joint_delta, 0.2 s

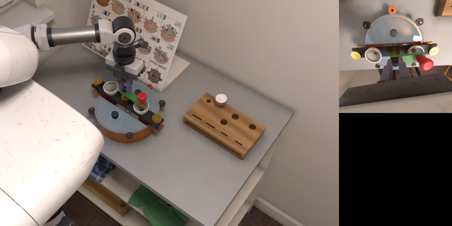R joints -79 99 86 123 75 92 127, 602 114 986, -11 -1 -99, 16 -99 0, 17. Torso joints 672. Base. Camera 10 -496 1949, 49 36 -80, 59 -80 1

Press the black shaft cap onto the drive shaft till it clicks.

R498499499501500499501514
